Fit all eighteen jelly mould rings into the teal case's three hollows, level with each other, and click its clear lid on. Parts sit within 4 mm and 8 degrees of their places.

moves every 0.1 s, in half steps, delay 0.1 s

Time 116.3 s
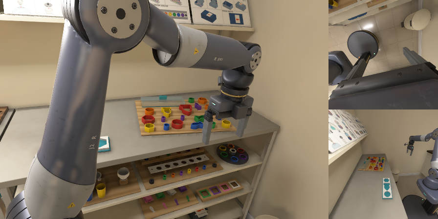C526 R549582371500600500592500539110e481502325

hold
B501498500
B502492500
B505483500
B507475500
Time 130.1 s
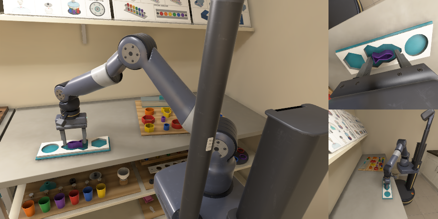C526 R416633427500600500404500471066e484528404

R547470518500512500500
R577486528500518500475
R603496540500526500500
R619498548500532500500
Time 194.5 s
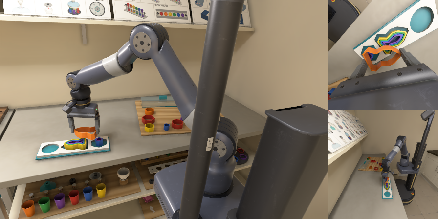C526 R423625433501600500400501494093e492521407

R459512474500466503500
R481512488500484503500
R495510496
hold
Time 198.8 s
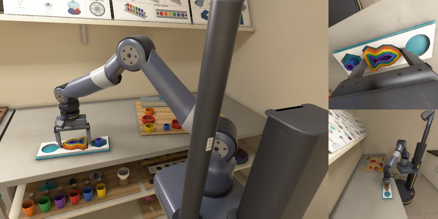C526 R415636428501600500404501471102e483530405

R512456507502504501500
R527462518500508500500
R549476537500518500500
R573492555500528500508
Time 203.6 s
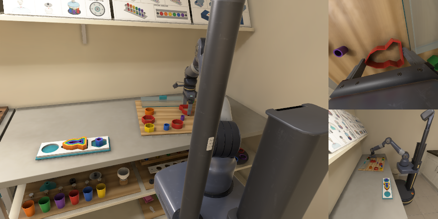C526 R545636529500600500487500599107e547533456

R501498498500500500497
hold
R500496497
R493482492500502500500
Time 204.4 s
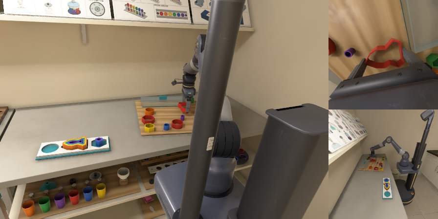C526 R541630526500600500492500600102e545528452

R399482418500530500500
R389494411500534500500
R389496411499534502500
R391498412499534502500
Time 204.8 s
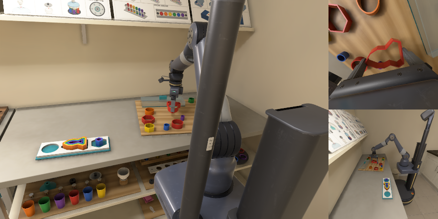C526 R520624509501600501515499599102e536518440

R389500411499534502500
R389500411499534502500
R391498412500534500500
R391498412500534500500
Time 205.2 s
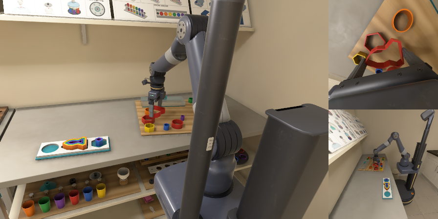C526 R495624490501600501540499592102e526513430

R389498411499534502500
R391498412499536502500
R392500414499534502500
R389500414499534502500
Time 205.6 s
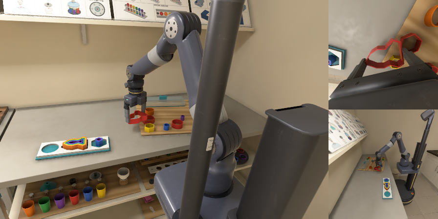C526 R471624471501600501562499578102e515512421

R388498413499534502500
R392498414502534501500
R392498414502534501500
R388498413499534502500
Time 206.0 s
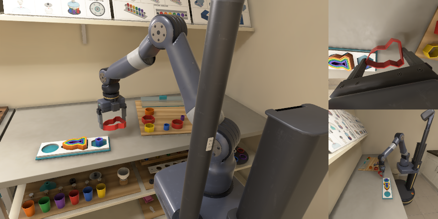C526 R447624452502600501580498560102e504515413

R389500414499534502500
R403502422499532502500
R419504434499526502500
R444508455499518502500
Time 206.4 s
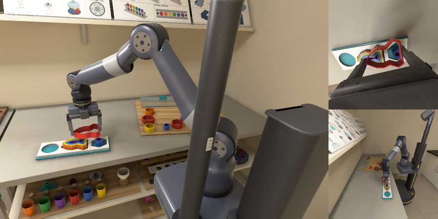C526 R424625434502600501592498538102e491522406

R468512476499510502500
R487512490
R497508498
R501504498502500501500
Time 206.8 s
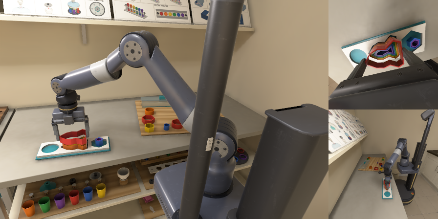C526 R415627427502600501596498529102e485527404

R503500500
hold
hold
hold
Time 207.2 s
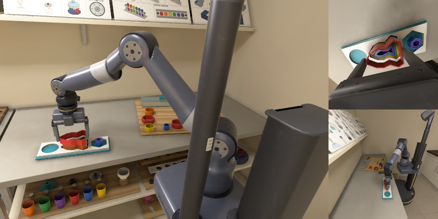C526 R415628427501600501596498529102e485527403

hold
hold
R503498502
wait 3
R503500500
R503502502
R503504502499502502500
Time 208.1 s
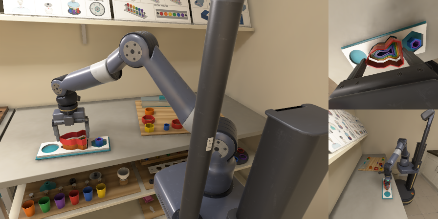C526 R415628427501600501596498529102e485527404

R502506501
R502508501500500500500
R503510500
R501508498
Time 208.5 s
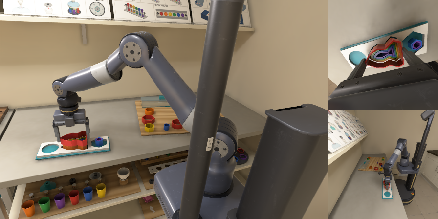C526 R415630428501600501596499529102e485528404

R501508498
R503508500
R503508500
R503508500
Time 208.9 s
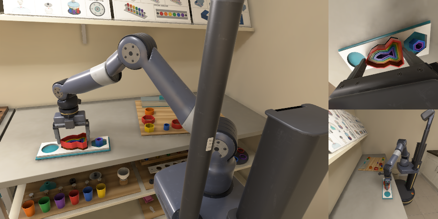C526 R415632428501600501596499529102e484529404

R501508498
R503508500
R503508500
R503508500
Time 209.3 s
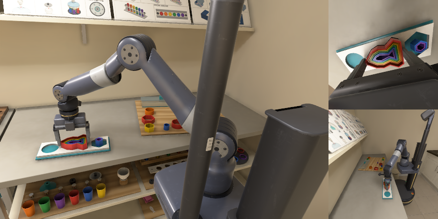C526 R415634428501600501596499529102e483529404

R501508498
R503506500
hold
hold
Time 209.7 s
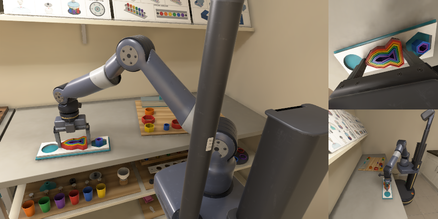C526 R415636427501600501596499529102e482530405

hold
R500500500500500500508
hold
hold
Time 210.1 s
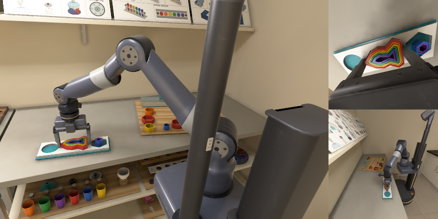C526 R415636428501600501596499529109e482530405

hold
R503488500
R503474500
R506460502
R512454507
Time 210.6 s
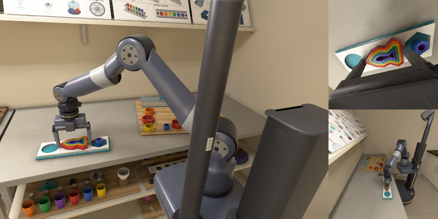C526 R415634428501600501596499529110e483529404

R528460523500502500500
R546478545503506500500
R568492566506508499497
R584498581507508498500
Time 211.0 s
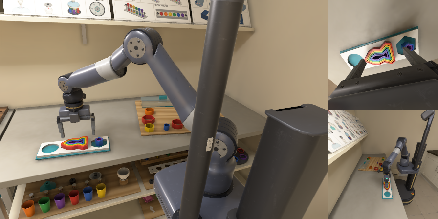C526 R421626433501600502596499527110e489524406

R593498590507510498500
R597498594507512498500
R597500594507510500496
R597500594507510500500
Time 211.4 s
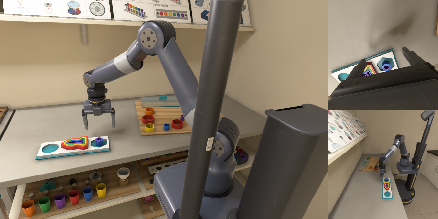C526 R440626452503600506598496520107e499519413

R596498592508510499497
R595498594508510499500
R596498595508512499497
R599498595508512499500
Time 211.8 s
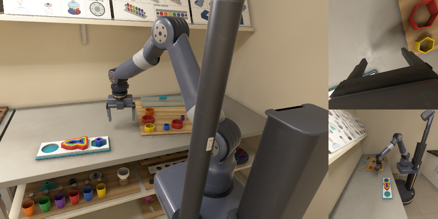C526 R460626472503599511599496512102e508516420

R596498592508510499497
R597498594508510499500
R596498592507510500497
R595498594507510500500
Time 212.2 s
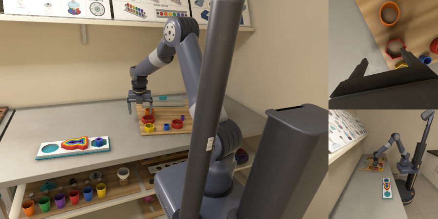C526 R481626493504599516600495504096e517516429

R593498593508510499497
R597498594508510499500
R597498594507510500497
R597498594507512500500
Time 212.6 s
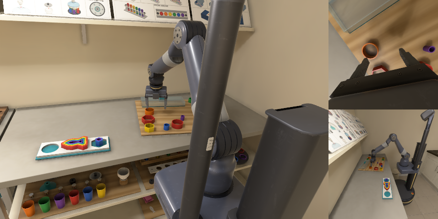C526 R502626513505598520600495496090e526519438

R596498595507512500497
R595498594510510500500
R594498591510510500497
R596498592509510502500
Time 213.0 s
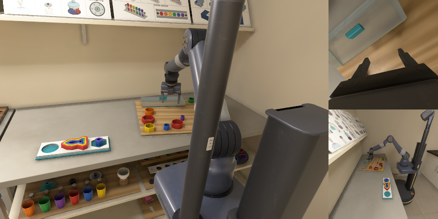C526 R522626534507597525599496488084e535526448

R596498592509510502497
R596498592509510502500
R588500586507510500497
R579502577507508500500
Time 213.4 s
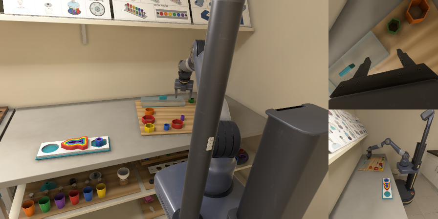C526 R543626555507595530598499480078e544537459

R561504559507506500497
R538510536504504501500
R517512518503502500497
R507510508
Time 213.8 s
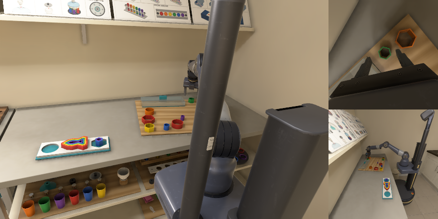C526 R557628568508594532597500475072e551551466

R502506501500500500497
hold
R500498497500500500497
hold
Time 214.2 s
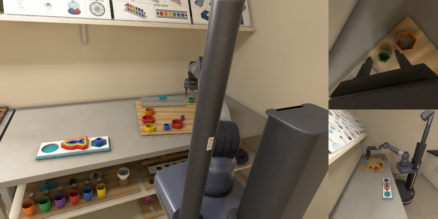C526 R558630569508594533597500475066e551553467

R500498497502500501497
hold
R501498498501500498497
hold
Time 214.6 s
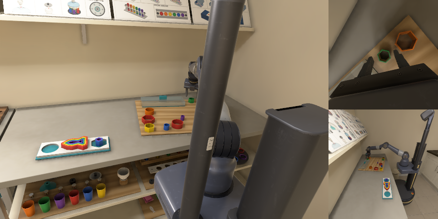C526 R558630569508594533597501475060e551553467

R498498499500500500497
hold
R500498497500500500497
R500502497
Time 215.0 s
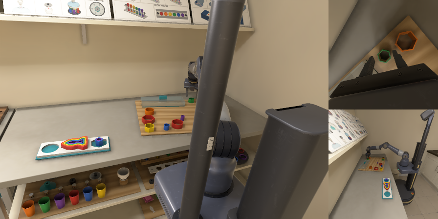C526 R558630569509594533597500475054e551553467

R502510497
R502518497500498500493
R501522498
R500520497
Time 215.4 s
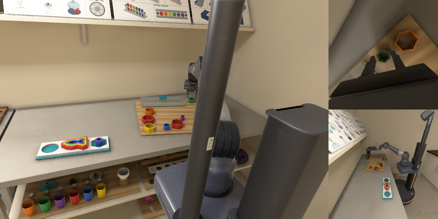C526 R558632569509594533597500475044e551553467

R500512497
R500504497500500500485
hold
hold
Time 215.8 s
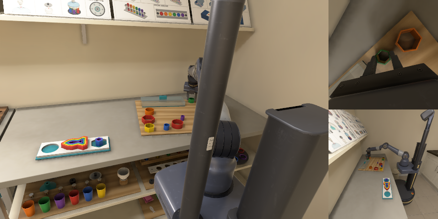C526 R558635569508594533597500476038e551555468

hold
R498490496
R493472490500498500490
R476452472498492499500
R457440447496484499500
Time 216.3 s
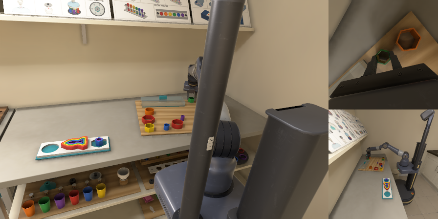C526 R557633568508594533597500476037e551552467

R437444425494476501500
R420462407493468500500
R410482397491466498500
R407494395493464500500
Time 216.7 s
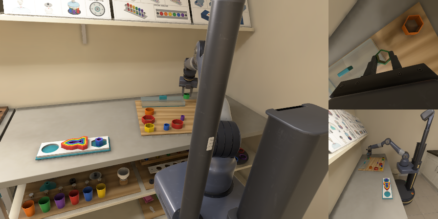C526 R544622553503595531600499493037e546534456

R408498393493464500500
R408498393494464501500
R405500393494464501500
R407500395494464501500
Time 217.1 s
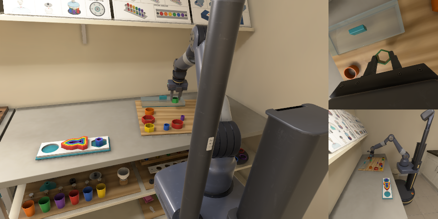C526 R524621531496596527598498520037e539520443

R406500392496464502500
R410498394499464502500
R407500395499462502500
R407500395498464503500
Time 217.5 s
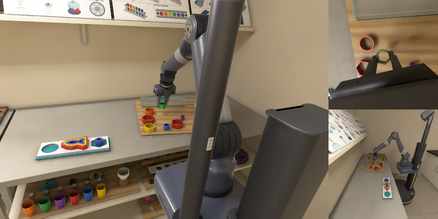C526 R504621508489597523589499546037e532512431

R407500395498464503500
R407498395499464504500
R407498395499464504500
R408498396499464504500
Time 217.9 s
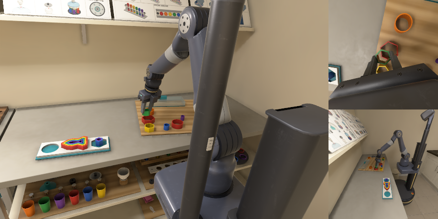C526 R483622485482597518573501568037e527508420

R407500395501462506500
R408500396502464507500
R406498396504464505500
R407498397504464505500
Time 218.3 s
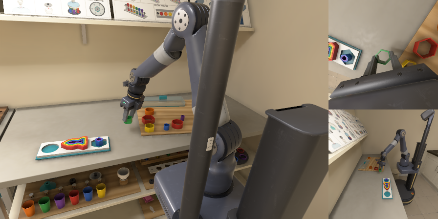C526 R463622462475596514552501585037e521506411

R410500400502466507500
R421504413502470507500
R438510433504476505500
R461520458502486504500
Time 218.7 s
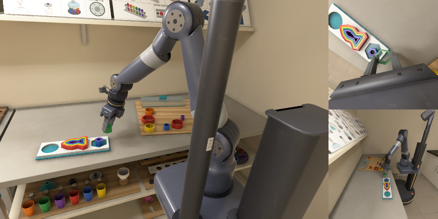C526 R444622441469594510530500596037e514506404

R480522480500492503500
R493518492
R500510500
R503504500
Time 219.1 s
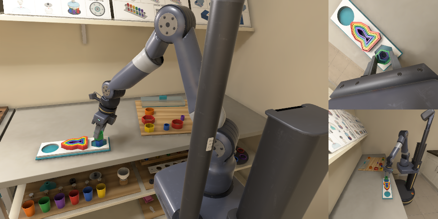C526 R439626435467594508522499597037e510509403

hold
hold
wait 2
R502500501
R502504501
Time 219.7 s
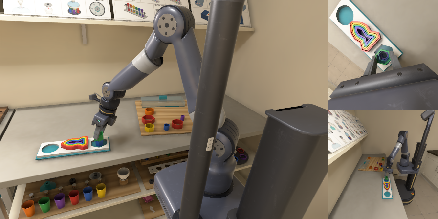C526 R439627435467594508522500597037e509509404

R502506501
R503508500
R503508500
R500508500
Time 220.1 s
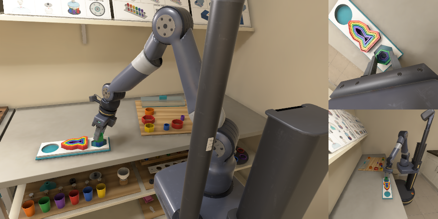C526 R439629435467594508522500597037e508509404

R500508500
R501508498
R503508500
R503508500
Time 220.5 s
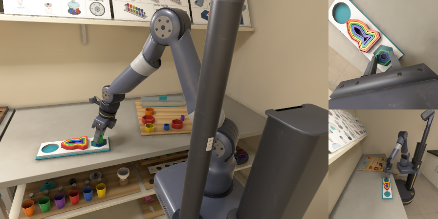C526 R438631435467594508522500597037e507510405

R502508501
R502508501
R503508500
R503508500
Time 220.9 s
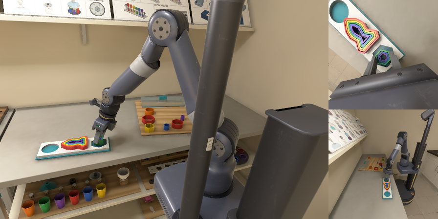C526 R438633435467594508522500597037e505511406

R503508500
R502506501
hold
R503498500
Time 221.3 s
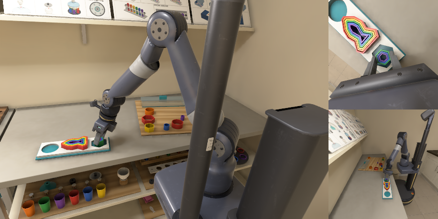C526 R438635435467594508522500597037e504512406

hold
hold
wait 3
R502498501500500500510
R502498501500500500509
